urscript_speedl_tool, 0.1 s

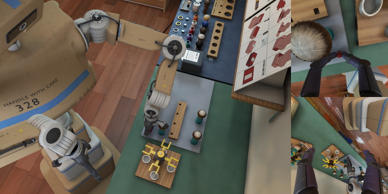R -175 878 294, 20 98 10, -46 0 89, 126, tips 0 -74 146, 0 74 147. L 51 1119 526, -1 100 -1, -50 -1 -87, 10, tips 0 13 145, 0 -14 146. Base. Camera 1151, 2 84 54, 100 -2 0

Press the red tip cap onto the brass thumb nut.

speedl(in_tool([0.000, 0.000, 0.000, 0.00, 0.00, 0.00]), a=5) # right
rq_move(0) # right
set_thumb([0.000, 0.000, 0.000]) # right
set_index([0.000, 0.000, 0.000]) # right
speedl(in_tool([-0.001, 0.005, -0.188, 0.00, 0.00, 0.00]), a=5) # left
rq_move(255) # left
set_thumb([0.000, 0.000, 0.000]) # left
set_index([0.000, 0.000, 0.000]) # left
set_base([0.000, 0.000, 0.00])
